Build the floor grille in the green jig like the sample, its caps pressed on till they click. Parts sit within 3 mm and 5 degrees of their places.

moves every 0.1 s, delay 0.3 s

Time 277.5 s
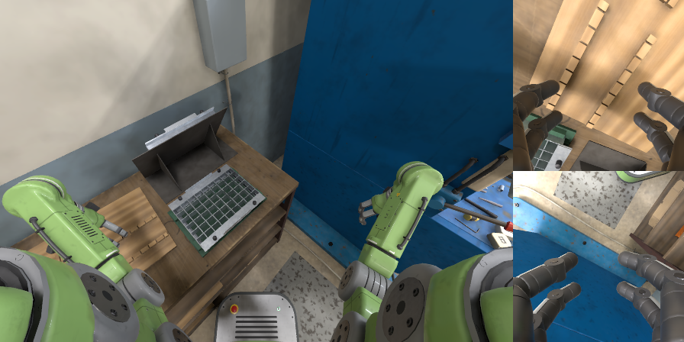C553 R606667326500600500403500522040t518472646i518528647m482528647r482472647e566631268 L381657306500600501405500532080t519548647i518452647m482452646r482548647e439620262 E500553

L501500501
hold
hold
hold
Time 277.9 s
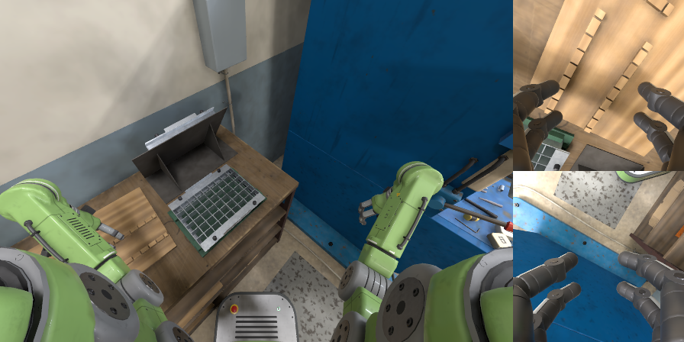C553 R606667326500600500403500522040t518472646i518528647m482528647r482472647e566631268 L381657306500600500405500532080t519548647i518452647m482452646r482548647e439620262 E500553

L501501501
hold
hold
hold
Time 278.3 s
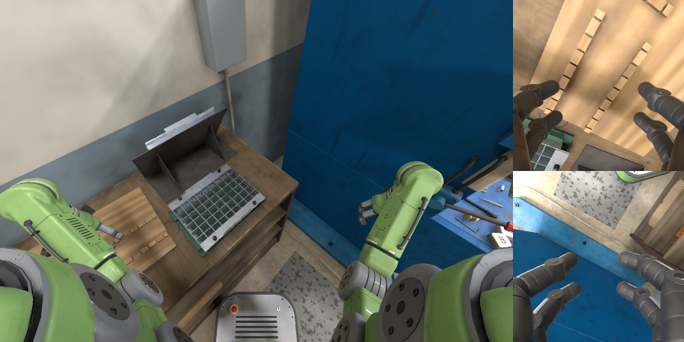C553 R606667326500600500403500522040t518472646i518528647m482528647r482472647e566631268 L381657306500600500405500532080t519548647i518452647m482452646r482548647e439620262 E500553

hold
hold
hold
hold
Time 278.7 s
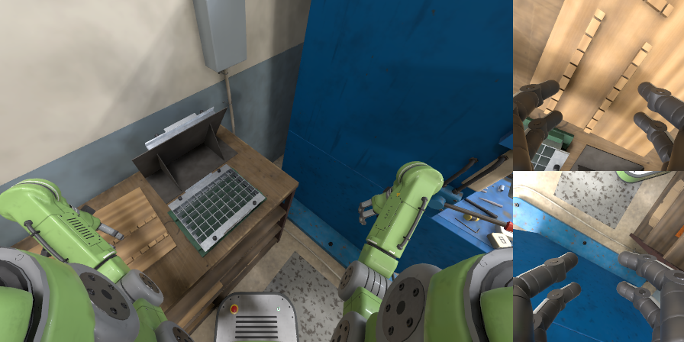C553 R606667326500600500403500522040t518472646i518528647m482528647r482472647e566631268 L381657306500600500405500532080t519548647i518452647m482452646r482548647e439620262 E500553

done
